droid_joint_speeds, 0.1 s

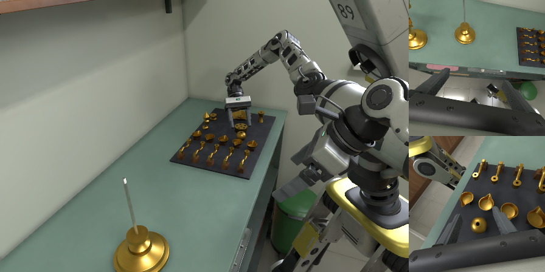R joints 48 114 -103 74 -21 85 -148, 112 -554 88, 14 70 -70, 98 -20 1, 64. L joints 115 46 -76 137 -81 74 -132, 313 47 327, 37 -44 -82, -76 -65 0, 110. Torso joints 417. Base. Camera 593 381 665, -27 -81 -52, -94 34 -3

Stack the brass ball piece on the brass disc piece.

[0.05, -0.16, -0.24, -0.19, 0.10, -0.03, -0.18, 0.42, 0.00, -0.01, 0.00, 0.00, 0.00, 0.00, 0.01, 0.00, 0.000, 0.000, 0.000, 0.00]
